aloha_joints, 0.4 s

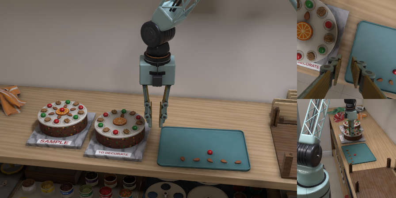R joints -58 38 105 -1 35 50, 435 645 125, 2 2 -100, 14 -99 -2, 26. Torso joints 157. Camera -780 504 883, 87 12 -48, 13 -99 0
[-1.012, 0.671, 1.840, -0.009, 0.606, 0.878, 0.15, 0.157]

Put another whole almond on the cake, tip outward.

[-1.013, 0.631, 2.059, -0.013, 0.451, 0.793, 0.15, 0.157]
